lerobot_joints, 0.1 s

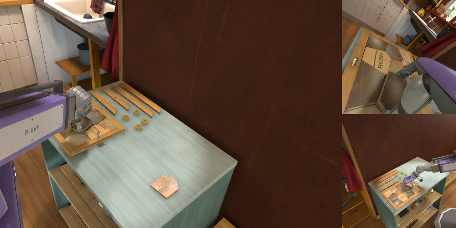R joints -51 69 37 32 -34 -47, 372 504 41, 2 9 -100, 23 97 9, 78, tips 15 -2 122, 24 89 123, 7 92 123, -8 30 71, -18 31 63. Torso joints 696. Base. Camera 215 -376 719, 46 67 -58, 86 -50 10
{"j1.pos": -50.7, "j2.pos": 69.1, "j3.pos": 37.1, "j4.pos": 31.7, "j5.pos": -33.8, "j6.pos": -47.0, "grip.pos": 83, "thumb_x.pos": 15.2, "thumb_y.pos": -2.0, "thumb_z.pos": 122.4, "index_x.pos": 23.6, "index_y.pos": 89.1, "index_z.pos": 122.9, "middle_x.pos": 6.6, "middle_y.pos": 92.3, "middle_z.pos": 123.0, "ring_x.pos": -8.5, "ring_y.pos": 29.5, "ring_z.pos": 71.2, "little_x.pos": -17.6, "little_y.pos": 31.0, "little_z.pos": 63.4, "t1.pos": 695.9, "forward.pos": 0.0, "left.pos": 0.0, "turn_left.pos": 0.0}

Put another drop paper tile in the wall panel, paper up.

{"j1.pos": -50.7, "j2.pos": 67.9, "j3.pos": 41.1, "j4.pos": 32.7, "j5.pos": -32.8, "j6.pos": -48.2, "grip.pos": 68, "thumb_x.pos": 15.3, "thumb_y.pos": 3.3, "thumb_z.pos": 123.0, "index_x.pos": 23.4, "index_y.pos": 86.1, "index_z.pos": 123.6, "middle_x.pos": 6.5, "middle_y.pos": 91.1, "middle_z.pos": 123.0, "ring_x.pos": -8.6, "ring_y.pos": 29.3, "ring_z.pos": 69.5, "little_x.pos": -17.1, "little_y.pos": 30.8, "little_z.pos": 64.7, "t1.pos": 696.0, "forward.pos": 0.0, "left.pos": 0.0, "turn_left.pos": 0.0}
